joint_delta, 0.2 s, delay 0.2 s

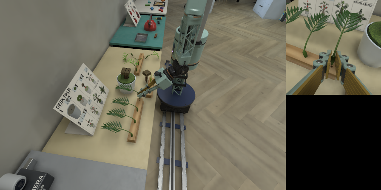R joints -82 59 124 -117 50 5, 354 665 824, 71 22 -67, 28 -96 -1, 11. Torso joints 193. Base. Camera 229 1385 1583, 10 -68 -72, -99 -17 2

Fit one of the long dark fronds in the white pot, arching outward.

R508484510499500492489 B500500500
